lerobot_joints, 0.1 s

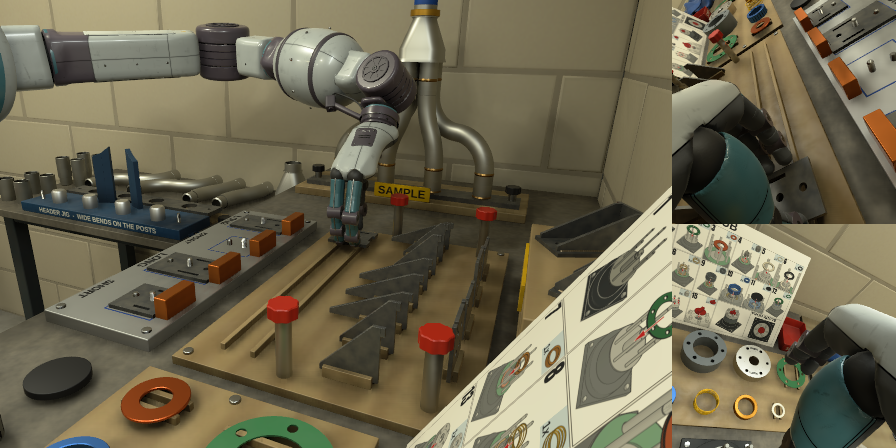R joints 138 60 -69 117 74 -106 70, 672 -297 322, 0 0 -100, 93 -36 0, 119, tips 21 -14 152, 30 130 154, 6 130 155. L joints -49 123 77 79 130 -68 -71, 795 345 29, 0 -1 -100, -11 99 -1, 50, tips 21 -23 153, 30 -93 154, 6 -94 155. Torso joints 322. Base. Camera 1069 -352 295, -38 87 -33, 91 40 2
{"right_j1.pos": 137.8, "right_j2.pos": 60.3, "right_j3.pos": -69.1, "right_j4.pos": 116.8, "right_j5.pos": 73.9, "right_j6.pos": -106.4, "right_j7.pos": 69.8, "right_grip.pos": 100, "right_thumb_x.pos": 21.3, "right_thumb_y.pos": -13.6, "right_thumb_z.pos": 151.9, "right_index_x.pos": 29.9, "right_index_y.pos": 129.6, "right_index_z.pos": 153.6, "right_middle_x.pos": 5.7, "right_middle_y.pos": 130.3, "right_middle_z.pos": 154.5, "left_j1.pos": -48.8, "left_j2.pos": 123.3, "left_j3.pos": 76.9, "left_j4.pos": 79.0, "left_j5.pos": 130.4, "left_j6.pos": -68.5, "left_j7.pos": -70.7, "left_grip.pos": 42, "left_thumb_x.pos": 21.3, "left_thumb_y.pos": -22.8, "left_thumb_z.pos": 153.2, "left_index_x.pos": 30.0, "left_index_y.pos": -93.2, "left_index_z.pos": 154.3, "left_middle_x.pos": 6.0, "left_middle_y.pos": -93.6, "left_middle_z.pos": 154.6, "t1.pos": 322.5, "forward.pos": 0.0, "left.pos": 0.0, "turn_left.pos": 0.0}

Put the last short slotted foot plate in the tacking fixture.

{"right_j1.pos": 137.8, "right_j2.pos": 60.3, "right_j3.pos": -69.2, "right_j4.pos": 116.8, "right_j5.pos": 73.9, "right_j6.pos": -106.4, "right_j7.pos": 69.7, "right_grip.pos": 100, "right_thumb_x.pos": 21.2, "right_thumb_y.pos": -13.5, "right_thumb_z.pos": 151.9, "right_index_x.pos": 30.0, "right_index_y.pos": 129.5, "right_index_z.pos": 153.6, "right_middle_x.pos": 5.7, "right_middle_y.pos": 130.2, "right_middle_z.pos": 154.5, "left_j1.pos": -48.8, "left_j2.pos": 123.3, "left_j3.pos": 76.9, "left_j4.pos": 79.0, "left_j5.pos": 130.5, "left_j6.pos": -68.4, "left_j7.pos": -70.8, "left_grip.pos": 41, "left_thumb_x.pos": 21.2, "left_thumb_y.pos": -23.9, "left_thumb_z.pos": 153.2, "left_index_x.pos": 30.0, "left_index_y.pos": -93.1, "left_index_z.pos": 154.3, "left_middle_x.pos": 6.0, "left_middle_y.pos": -93.2, "left_middle_z.pos": 154.7, "t1.pos": 322.5, "forward.pos": -0.1, "left.pos": 0.0, "turn_left.pos": 0.0}
